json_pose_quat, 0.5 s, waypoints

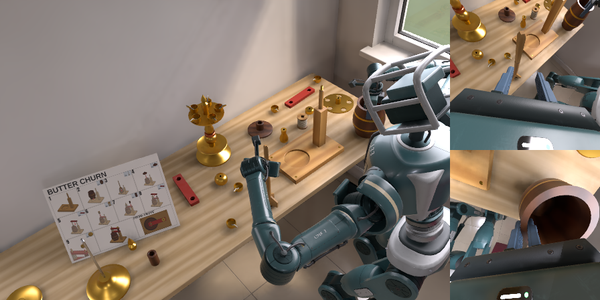R 340 -380 918, 0 0 -100, 37 -93 0, 11. L 406 209 1073, 29 -64 -71, -91 -42 1, 46. Base. Camera -247 968 2141, 54 -48 -70, -74 -66 -11
{"right": {"position": [0.340, -0.380, 0.918], "rotation": [0.000, -0.982, -0.188, -0.002], "gripper": 0.011}, "left": {"position": [0.406, 0.209, 1.073], "rotation": [0.208, 0.779, -0.496, 0.321], "gripper": 0.046}, "base": [0.000, 0.000, 0.000]}

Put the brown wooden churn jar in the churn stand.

{"right": {"position": [0.340, -0.381, 0.957], "rotation": [-0.002, -0.982, -0.187, -0.003], "gripper": 0.000}}
